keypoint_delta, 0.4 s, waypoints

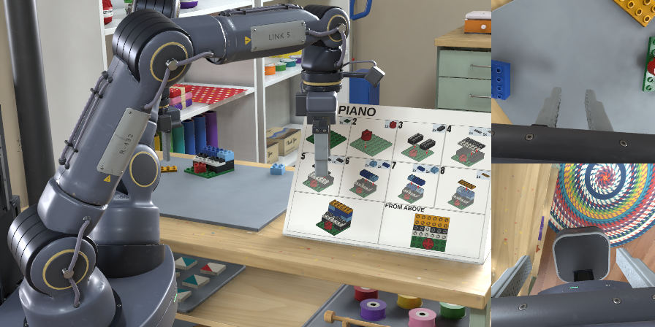R 119 385 1331, 0 100 0, -13 0 -99, 110. L -233 554 1970, 0 100 0, 82 0 58, 31. Base. Camera 642, -1 28 96, 100 3 0

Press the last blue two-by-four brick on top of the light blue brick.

R500500500500500500500500500 L407517422503500495498500503 B500500500
